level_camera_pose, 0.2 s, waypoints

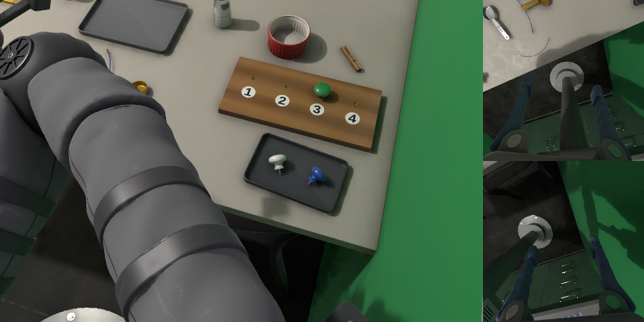R 18 477 -30, 0 100 0, 87 0 -49, 111. L -298 512 341, 0 100 0, 64 0 -77, 124. Camera 710, 0 88 48, 100 0 0
R504619243500600500587500451111 L425628335500600500564500423124

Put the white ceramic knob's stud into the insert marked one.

R508623257502600499592498461103 L415628342500600500564500423124
